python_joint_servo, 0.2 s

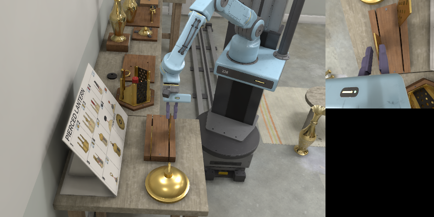R joints 20 51 7 83 -125 -29 -75, 741 -117 124, 55 25 -80, 42 -91 0, 16. Torso joints 494. Base. Camera 1686 245 986, -71 -30 -63, -43 90 6
arm.servo_j([0.352, 0.888, 0.123, 1.449, -2.182, -0.507, -1.302])
arm.gripper.move(0.016)
torso.move(0.494)
base.move(0.000, 0.000, 0.000)

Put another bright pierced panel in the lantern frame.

arm.servo_j([0.344, 0.914, 0.128, 1.437, -2.177, -0.485, -1.316])
